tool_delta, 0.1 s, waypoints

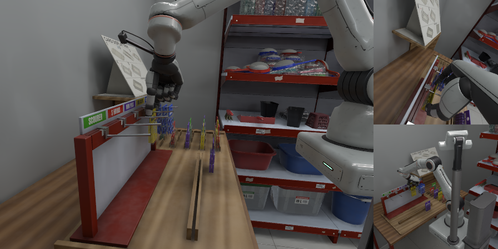R -114 127 711, -19 98 2, 11 0 99, 42, tips 21 23 176, 21 109 178, 9 64 89, -14 61 79, -31 59 72. Base. Camera 356, 1 24 97, 100 -4 0

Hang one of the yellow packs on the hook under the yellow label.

R500500500500500500502t500499500i500502500m500500500r500500500l501500501 B500500500
